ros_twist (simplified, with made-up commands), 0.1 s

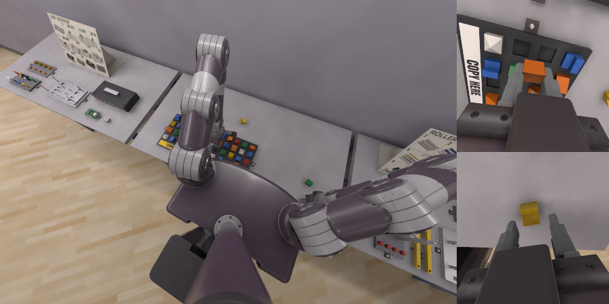R 219 -317 60, 1 0 -100, 30 -95 0, 48. L 291 250 84, 1 0 -100, 99 13 1, 30. Base. Camera -8 26 887, 32 17 -93, 47 -88 0

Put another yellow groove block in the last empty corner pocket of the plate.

right_twist: {linear: {x: 0.000, y: 0.000, z: 0.000}, angular: {x: 0.00, y: 0.00, z: 0.00}}
right_gripper: {position: 0.048}
left_twist: {linear: {x: -0.062, y: 0.022, z: -0.010}, angular: {x: 0.01, y: -0.03, z: -0.16}}
left_gripper: {position: 0.017}
cmd_vel: {linear: {x: 0.000, y: 0.000}, angular: {z: 0.00}}
